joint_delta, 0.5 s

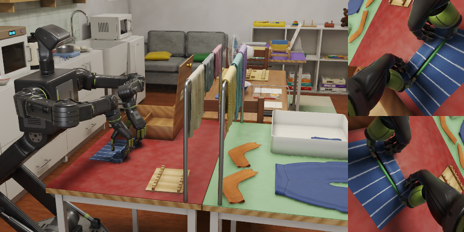R joints 96 38 -98 122 -104 76 -115, 377 -84 816, -32 -13 -94, 87 35 -35, 30, tips 15 25 124, 21 69 125, 4 70 125, -13 70 122, -28 71 110. L joints 82 33 -83 118 69 -88 63, 388 61 816, -31 13 -94, -88 35 34, 29, tips 15 -25 124, 21 -69 125, 4 -69 125, -13 -70 122, -28 -72 109. Torso joints 289. Base. Camera 1015 -1747 1527, -22 93 -30, 97 22 -1

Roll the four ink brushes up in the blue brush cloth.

R499504500526494506523501t500500500i500500500m500499500r500500500l500500500 L498504500528497491523501t500500500i500500500m500500500r500500500l500500500 B500500500
